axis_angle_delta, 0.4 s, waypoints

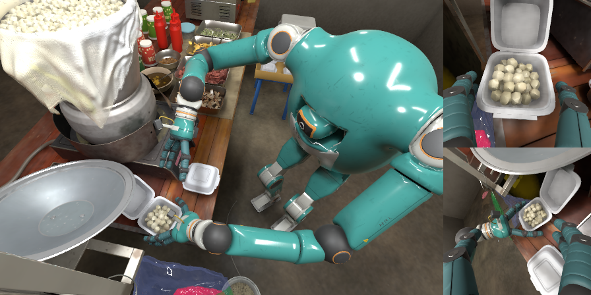R 551 -139 182, 60 51 -61, 8 -80 -59, 122, tips 0 -70 145, 12 69 147, -12 69 147. L 635 -79 29, 37 -70 -61, -89 -46 -1, 126, tips 0 75 145, 12 -74 147, -12 -74 147. Camera 631 192 736, -35 -47 -81, -83 56 4

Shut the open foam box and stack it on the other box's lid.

right position: 0.0 0.0 0.0; gripper: 12.2; thumb: 0.0 0.0 0.0; index: 0.0 0.0 0.0; middle: 0.0 0.0 0.0
left position: 0.0 -0.1 -0.2; rotation: 0.03 0.27 0.96 0.1; gripper: 11.6; thumb: 0.0 -0.9 0.0; index: 0.0 0.9 0.0; middle: 0.0 0.9 0.0
